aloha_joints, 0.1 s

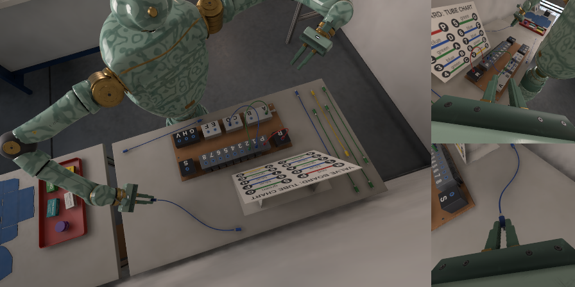R joints 30 99 -66 110 -38 24 -93, 376 -419 899, 48 49 -73, 71 -70 0, 12. L joints 90 83 -77 89 -70 107 -116, 414 378 1130, 0 -82 -57, -100 0 1, 24. Torso joints 342. Base. Camera 653 -192 1801, -29 17 -94, 66 75 -7
[1.569, 1.457, -1.352, 1.560, -1.228, 1.875, -2.022, 0.21, 0.531, 1.721, -1.145, 1.924, -0.659, 0.426, -1.616, 0.11, 0.342, 0.000, 0.000, 0.000]

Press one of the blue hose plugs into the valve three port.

[1.564, 1.483, -1.352, 1.566, -1.233, 1.900, -2.049, 0.21, 0.515, 1.742, -1.140, 1.984, -0.673, 0.382, -1.578, 0.01, 0.342, 0.000, 0.000, 0.000]
